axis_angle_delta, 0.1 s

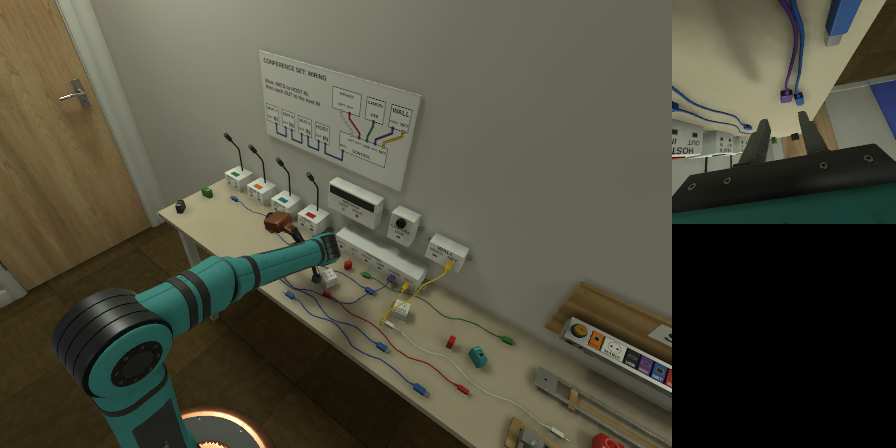R 578 278 65, -18 71 -68, -97 -25 -1, 40. Base. Camera 180 -367 880, 53 54 -65, 74 -67 5

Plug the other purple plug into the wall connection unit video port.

position: -0.8 0.9 -0.8; rotation: 0.04 0.11 0.99 3.7
base: 0.0 0.0 0.0
